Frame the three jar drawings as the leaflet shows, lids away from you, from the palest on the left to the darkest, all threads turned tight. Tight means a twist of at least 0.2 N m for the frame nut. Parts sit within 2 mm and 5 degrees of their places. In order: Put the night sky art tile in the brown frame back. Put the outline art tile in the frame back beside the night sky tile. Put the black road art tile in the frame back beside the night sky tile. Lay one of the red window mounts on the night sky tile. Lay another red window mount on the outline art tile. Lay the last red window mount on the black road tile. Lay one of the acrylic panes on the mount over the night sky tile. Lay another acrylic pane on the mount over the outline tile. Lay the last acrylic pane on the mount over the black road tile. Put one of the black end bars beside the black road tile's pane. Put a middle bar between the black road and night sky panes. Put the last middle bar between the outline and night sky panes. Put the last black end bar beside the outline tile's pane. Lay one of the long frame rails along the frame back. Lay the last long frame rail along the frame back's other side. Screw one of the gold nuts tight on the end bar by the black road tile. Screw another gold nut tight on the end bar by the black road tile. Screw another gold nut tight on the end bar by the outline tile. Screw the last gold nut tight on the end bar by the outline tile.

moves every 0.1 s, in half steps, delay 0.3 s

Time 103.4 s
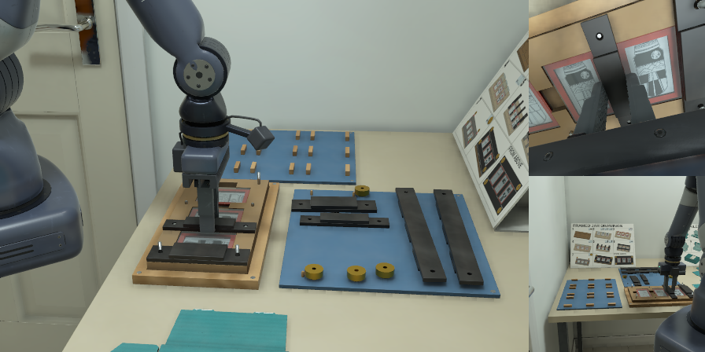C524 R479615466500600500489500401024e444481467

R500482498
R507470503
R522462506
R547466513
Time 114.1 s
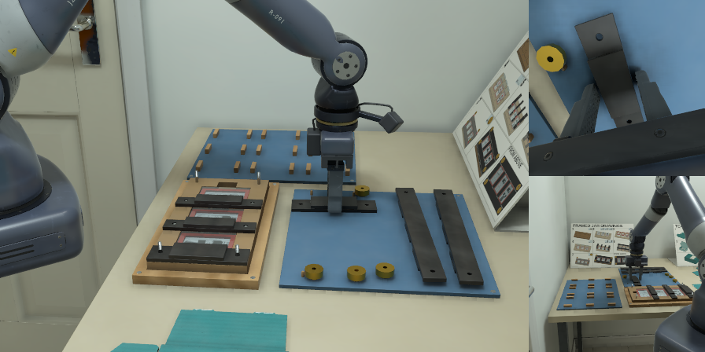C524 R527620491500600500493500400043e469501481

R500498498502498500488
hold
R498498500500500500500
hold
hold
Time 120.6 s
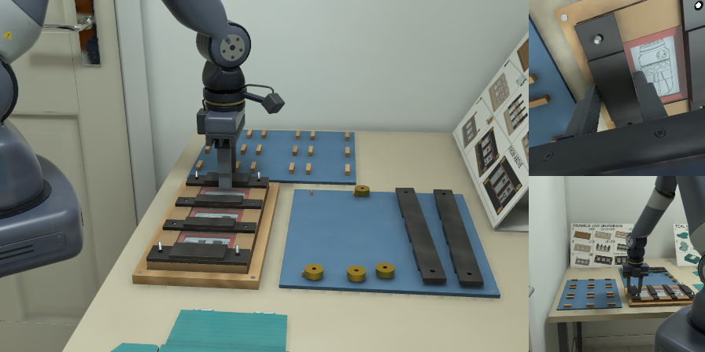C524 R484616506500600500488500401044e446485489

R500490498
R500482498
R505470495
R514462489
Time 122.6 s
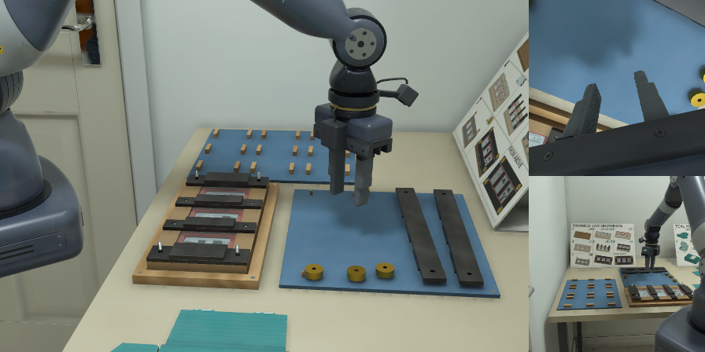C524 R532607469499600500563501422040e465496469

R571500445500462500500
R570500443500462500500
R565502448502462498500
R558502454502462498500
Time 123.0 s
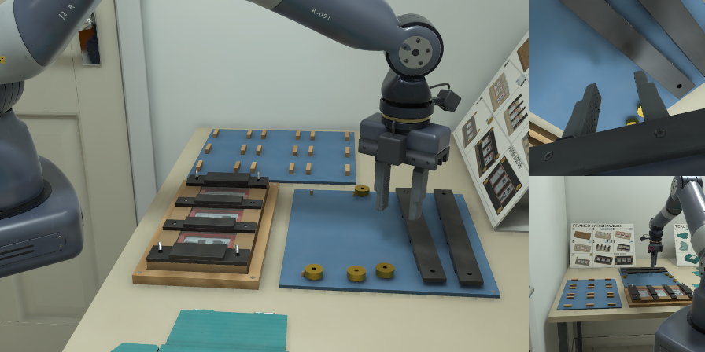C524 R550607456499600500584501446040e476510462

R546504462500464498500
R535508473500464498500
R523508483500470498500
R510508490500478500500
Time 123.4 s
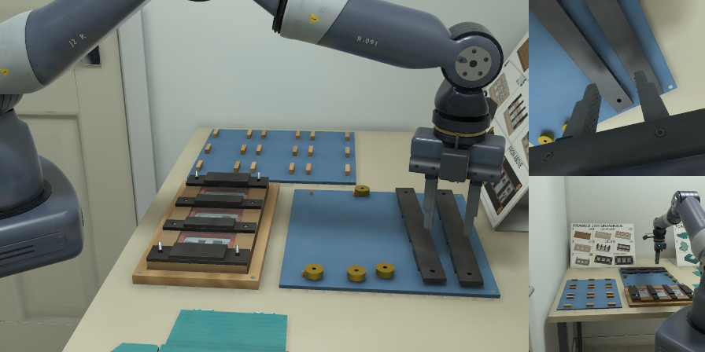C524 R562608446499600501595501469040e482521457

R503504495
hold
R498498500500500498500
hold
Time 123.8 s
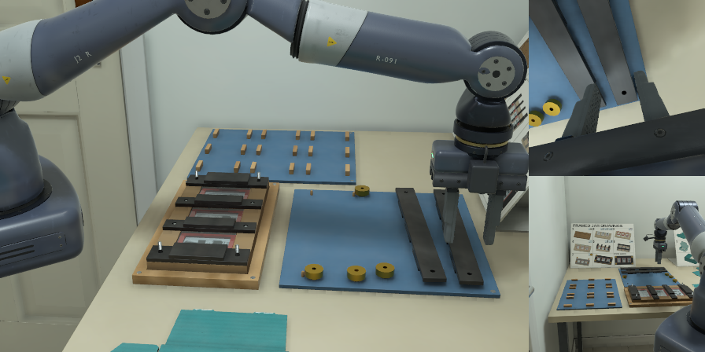C524 R566610443499600501599501488040e486531455

hold
hold
hold
R496498501
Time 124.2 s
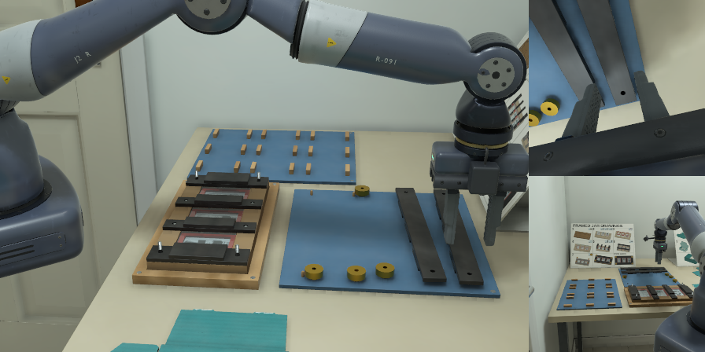C524 R566610443500600500599500488040e485530455

R496496503
hold
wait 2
R498500511
R501502524
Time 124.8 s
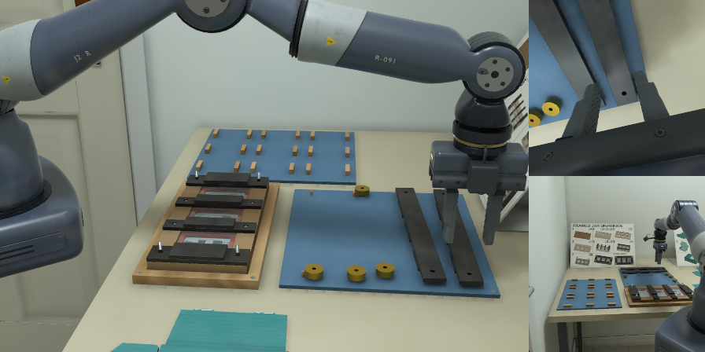C524 R566610443500600500599500488040e485530455

R503506548
R507510568
R507514576
R506516574
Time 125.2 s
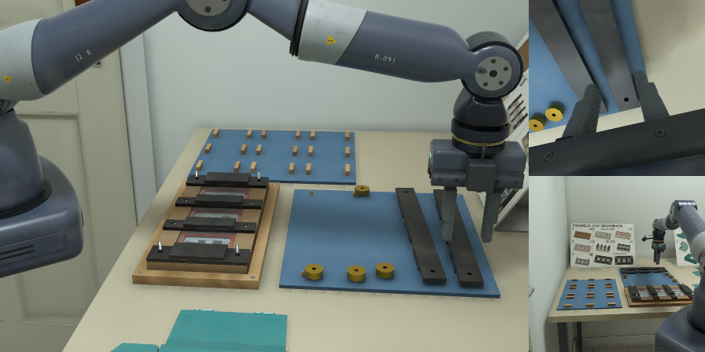C524 R567611449500600500599500488040e486530458

R503516558
R501516538
R500520518500500500500
R499522506
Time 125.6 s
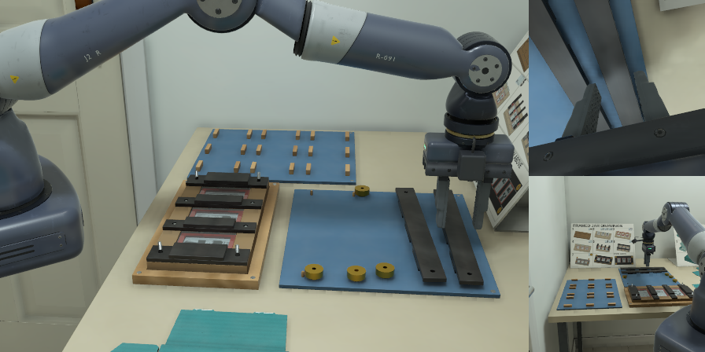C524 R568614462500600500599500488040e487531464

R500518500
R500510500
hold
hold
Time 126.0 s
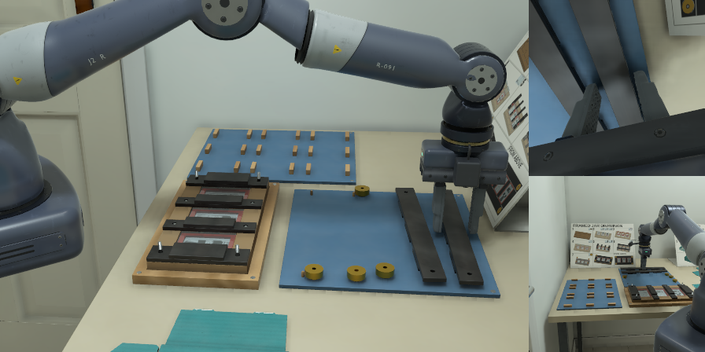C524 R569619466500600500599500488040e488535467

hold
R498498500500500500484
hold
hold
hold
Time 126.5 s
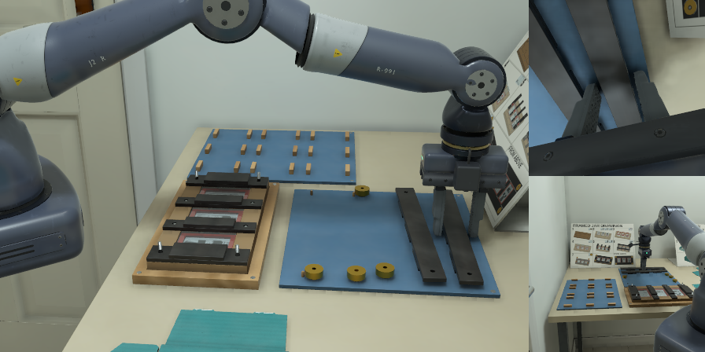C524 R569620466500600500599500488034e488535467

hold
R498498498500500500493
R498498498500500500504
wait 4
R498488500
R496474501
R490452502
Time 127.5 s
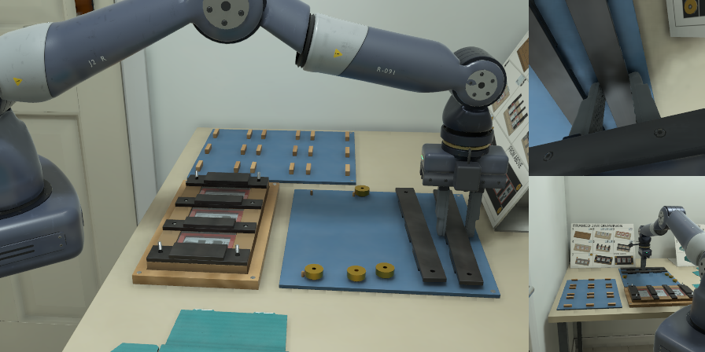C524 R569620466500600500599500488030e488535467

R480438502
R452442505
R426460508
R406478510
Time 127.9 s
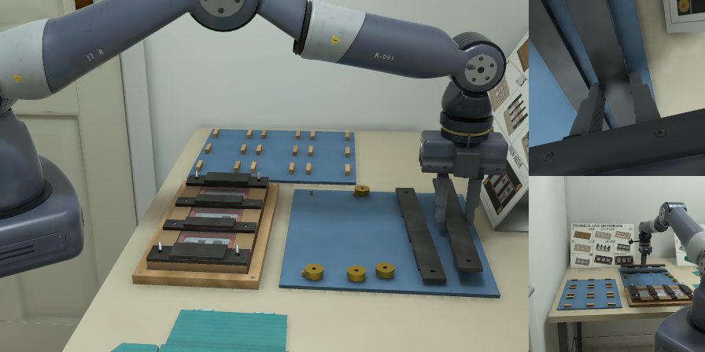C524 R567611466500600500599500488030e486528467

R396492510
R392498511
R390498511
R392498511
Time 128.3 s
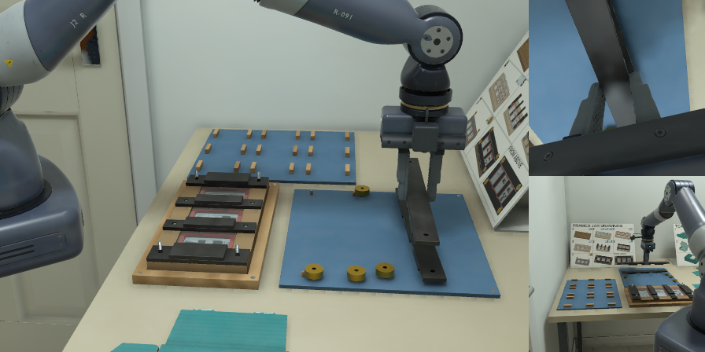C524 R551606468500600500599500488030e477512468

R394498511
R392498511
R394498511
R394500511
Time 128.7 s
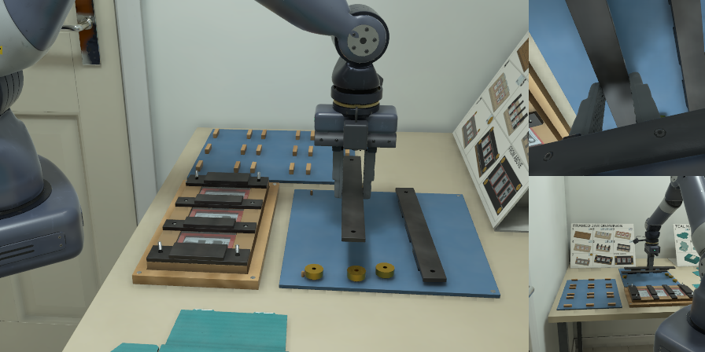C524 R525606471500600500599500488030e461493469

R400502512
R418504508
R436508506
R460510504
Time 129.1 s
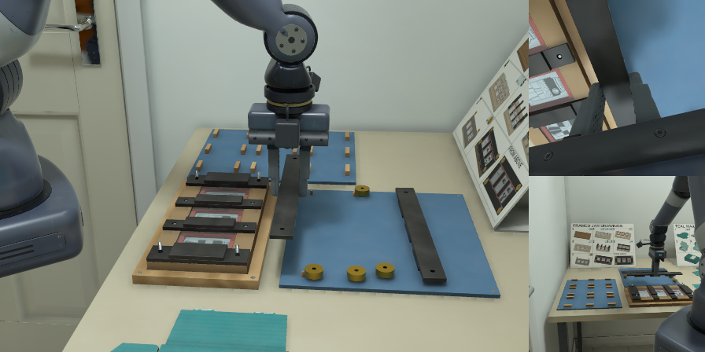C524 R503606473500600500599500488030e449484470

R480510502
R492508500
hold
hold
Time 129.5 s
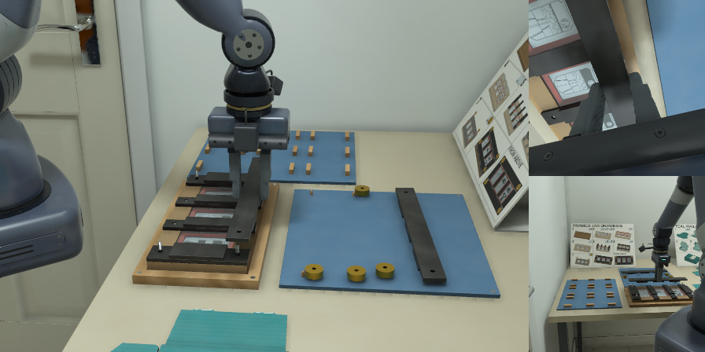C524 R494608474500600500599500488030e445481471

R500498500
hold
hold
hold
R502500500
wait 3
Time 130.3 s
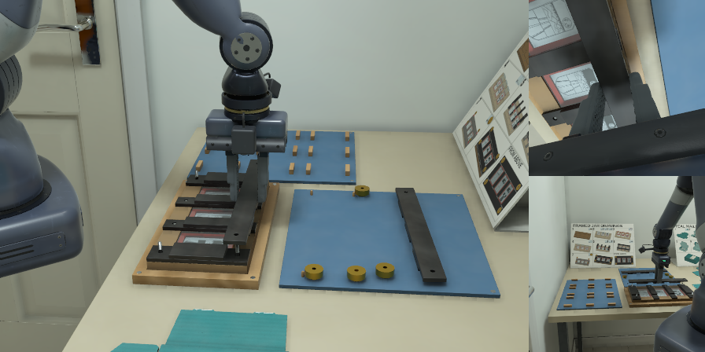C524 R493609474500600500599500488030e445482471

R498506498
R498512498
R498516500
R498516500
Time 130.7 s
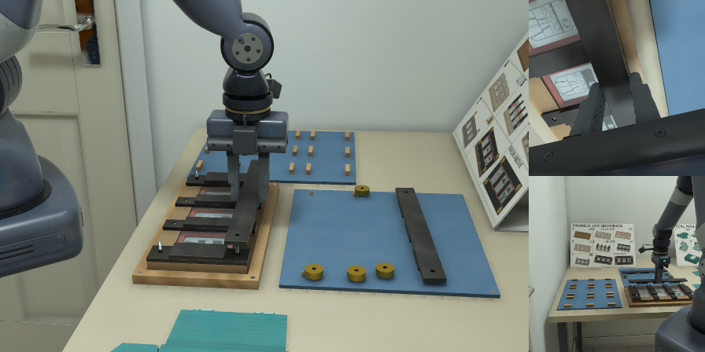C524 R494609474500600500599500488030e446482471

R498514500
R500512498
R500510500
R500508500
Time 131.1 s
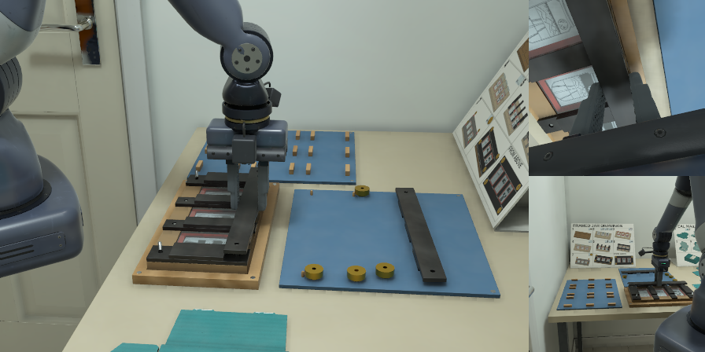C524 R493613474500600500599500488030e448483471

R500510498
R498506498
R498502500
hold
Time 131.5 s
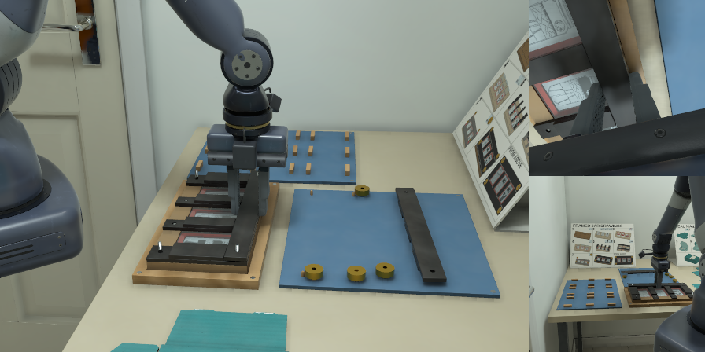C524 R494615474500600500599500488030e450485471

hold
R500502500500500500510
R500502498500500500509
hold
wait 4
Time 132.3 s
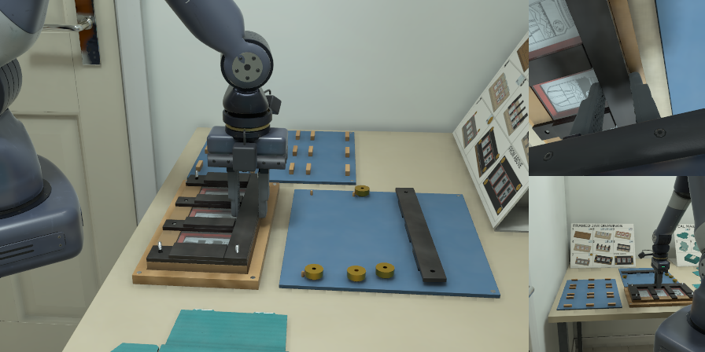C524 R494615474500600500599500489030e450485471

R498498500
R498492500
R500482500
R507472496
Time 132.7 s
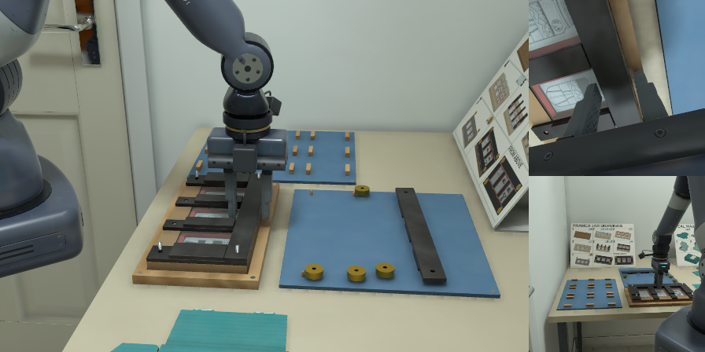C524 R494616474500600500599500489039e451485471

R518462490
R541466480
R567480466
R588492458500498500500
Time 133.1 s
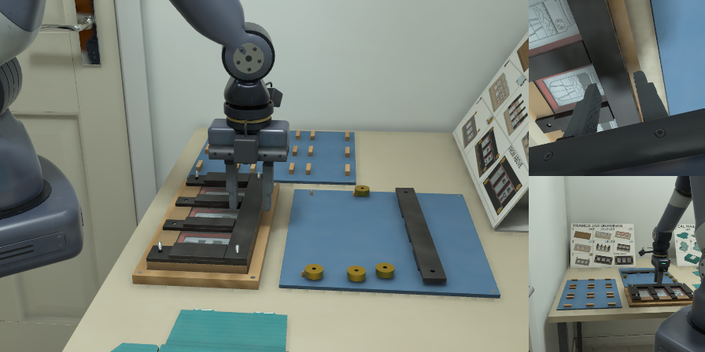C524 R495611474500600500599500489039e448483471

R595498455
R595500453500498500500
R593500453
R593500455500498498500
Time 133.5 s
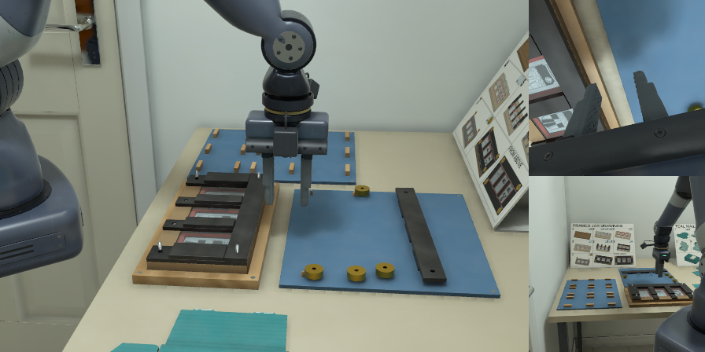C524 R513607465500600500599500490039e455488467

R593500455500496498500
R593500455
R589502456500496498500
R576504463
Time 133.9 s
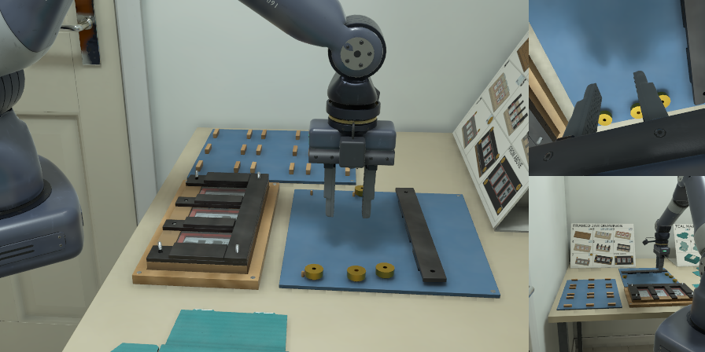C524 R531607457499600500600501491039e464495463

R563506469500498498500
R545508479
R526510487
R511508494500498500500
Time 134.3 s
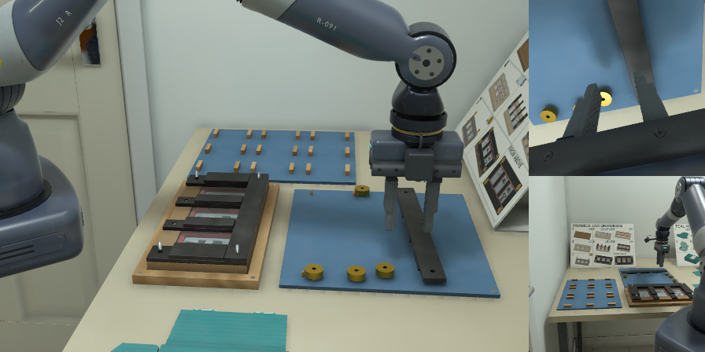C524 R549608448499600500600501493039e474508458

hold
hold
hold
hold
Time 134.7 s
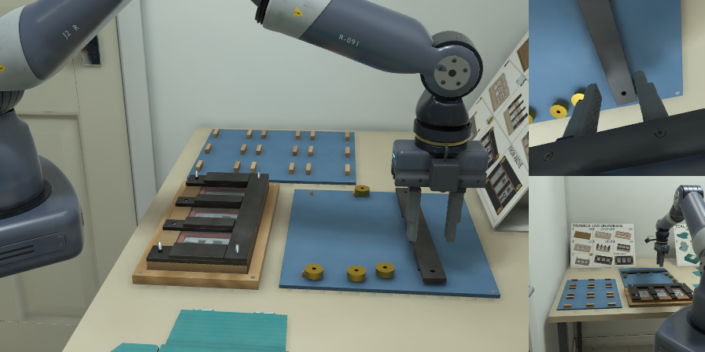C524 R554610445499600500600501495039e479516456

hold
R496498501
hold
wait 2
R498498511
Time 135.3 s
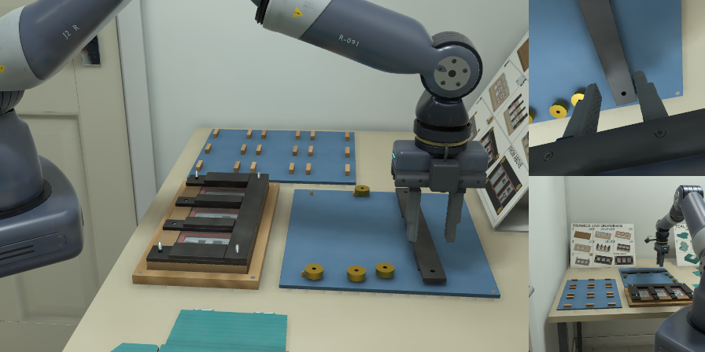C524 R554610445499600500600501495039e479516456

R499500525
R501506549
R503510569
R503514575
R502516573
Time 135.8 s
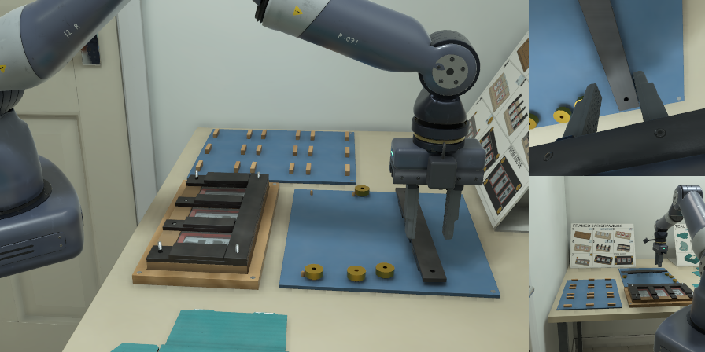C524 R554611451500600500600500495039e479516459

R501518557
R500518539
R498520519
R499520506
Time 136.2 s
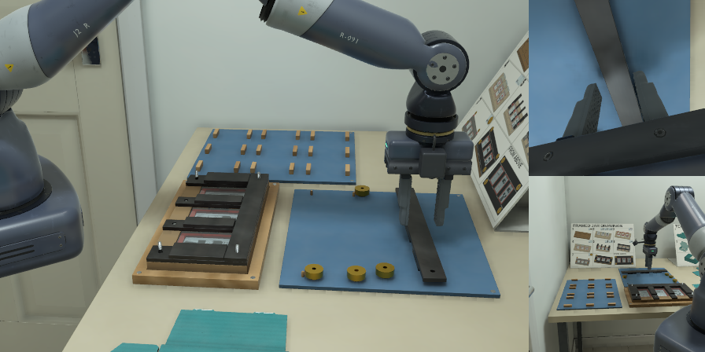C524 R555614466500600500600500495039e481517467

R498516498
R498510498
R498504498
hold
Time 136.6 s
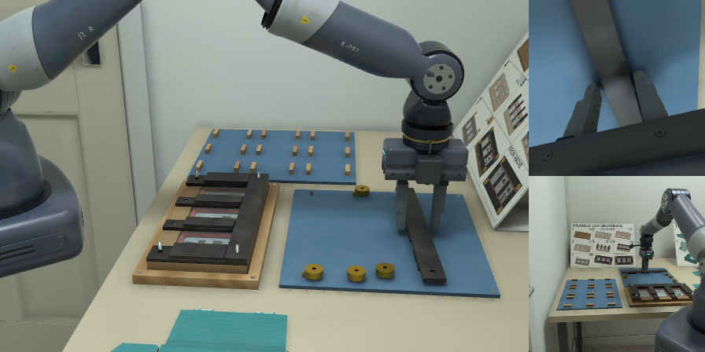C524 R555619468500600500600500495039e482519468

hold
R498498500500500498485
hold
R498498500500500500500
hold
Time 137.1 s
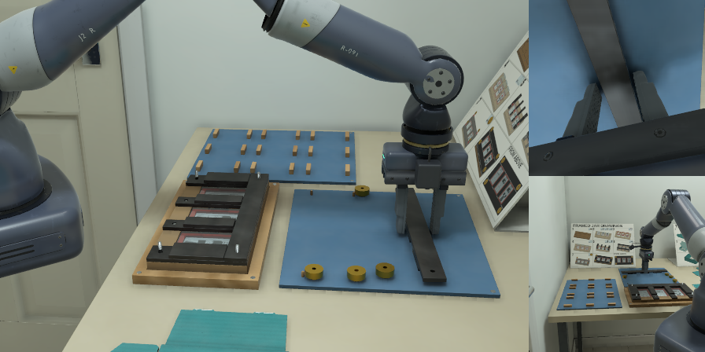C524 R555619468500600500600501495039e482520468

hold
R498498498500500500493
R498498498500500500504
hold
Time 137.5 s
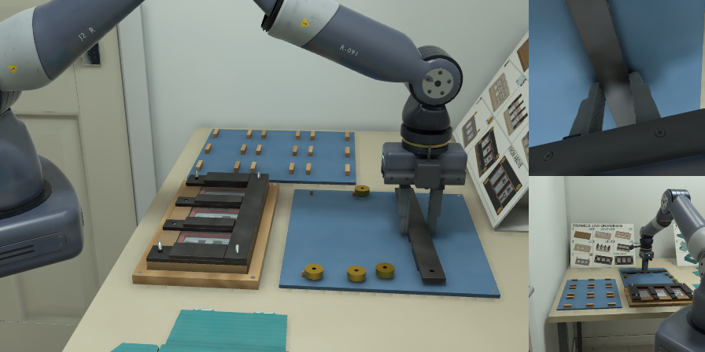C524 R555619468500600500600500495030e482520468

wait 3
R498488500
R498474500
R490452502
R478438502
R452444503
R424462507
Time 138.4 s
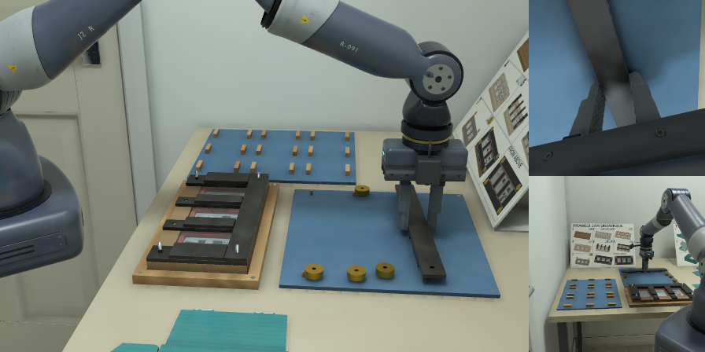C524 R555616468500600500600500495030e480516468

R404480511500502500500
R394492511
R390498510
R392498511500502502500
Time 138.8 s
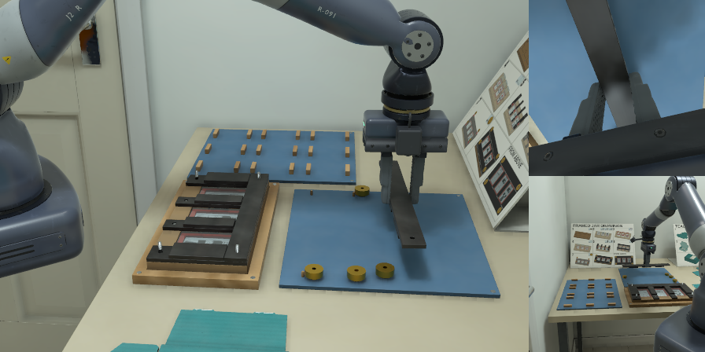C524 R543606470500600500600500494030e470501469

R390496511
R392498511500502502500
R394498511500504500500
R392498511
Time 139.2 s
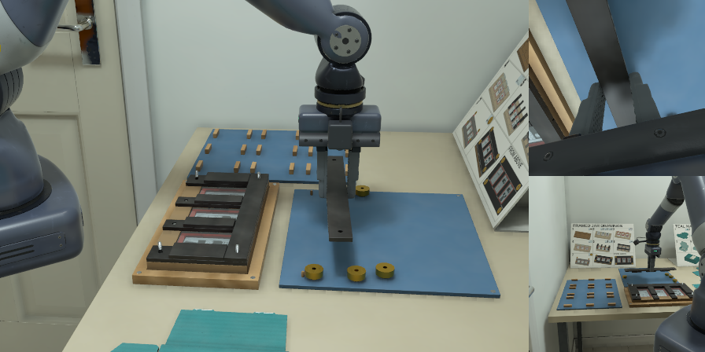C524 R520606472500600500600500493030e456489470

R392498509500502502500
R392498509500502502500
R398500510
R402502511500502500500
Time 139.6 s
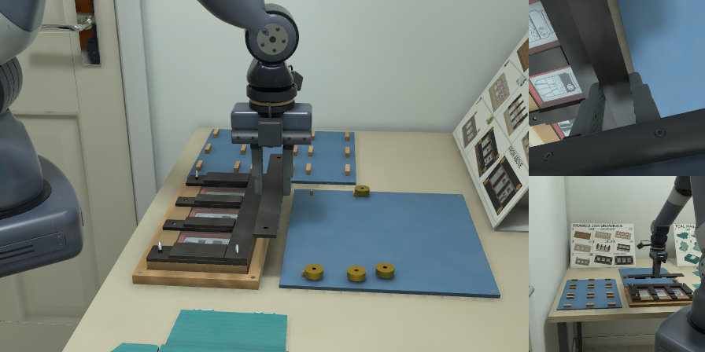C524 R500606474501600500600499491030e446482471

R418504508
R438508504500502502500
R460512504
R480512502
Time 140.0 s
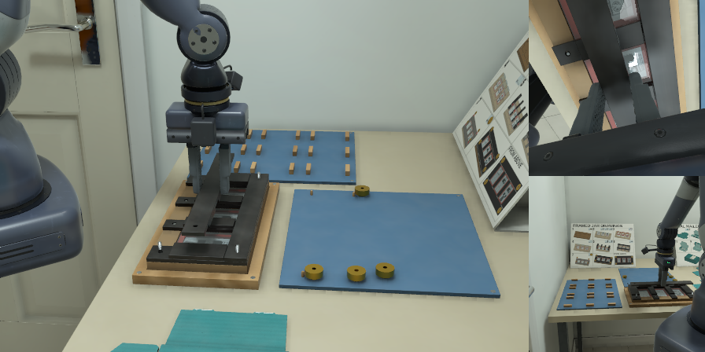C524 R475606476501600500599499489030e431475472

R492506500
hold
hold
R500500500
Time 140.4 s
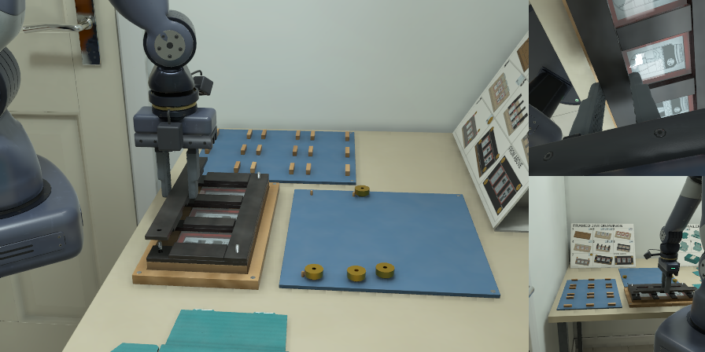C524 R467609477500600500599500489030e430475472

hold
R500506500
R500512500
R498516500
R498516500
R500514498
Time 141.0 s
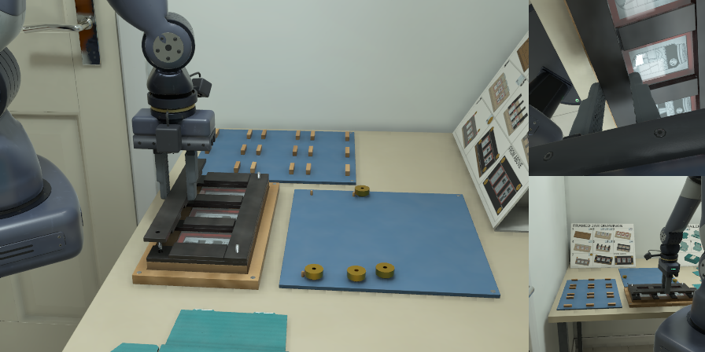C524 R467609477500600500599500489030e431475472

R500514500500500500500
R500510500
R500514500
R500516500
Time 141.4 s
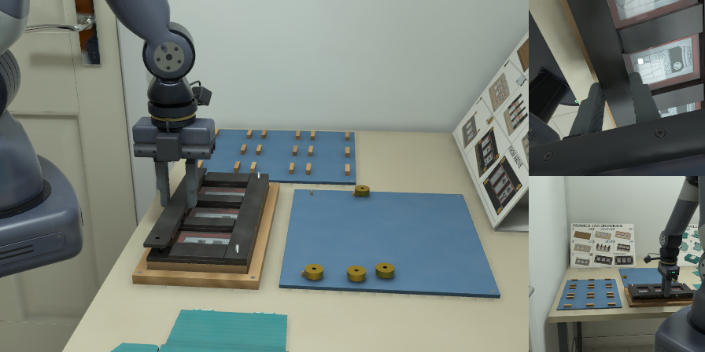C524 R467613477500600500599500489030e435477473

R500516500
hold
R500514500
hold
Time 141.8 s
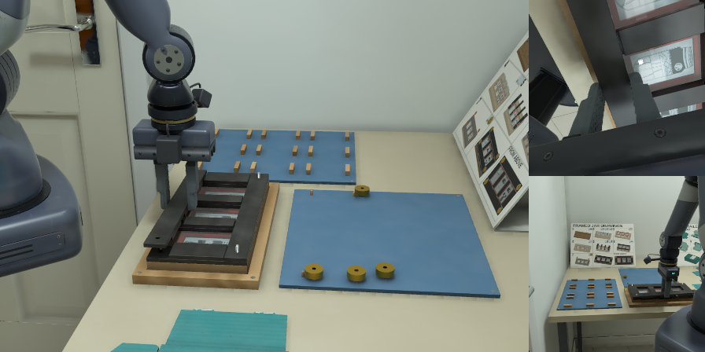C524 R467613477500600500599500488030e436477473

hold
R500502500
R500496500
R500494500
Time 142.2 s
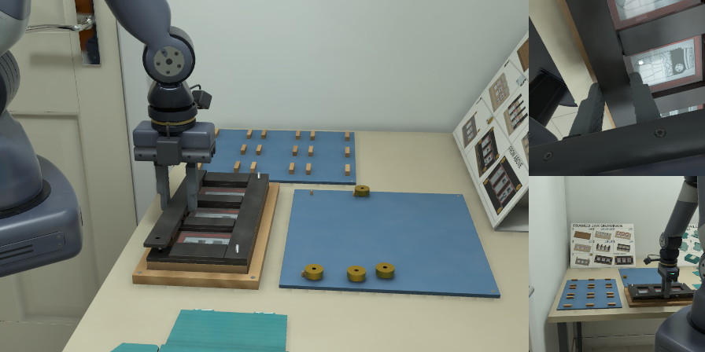C524 R467614477500600500599500488030e436477473

hold
R500500500
R500504500
R500506500
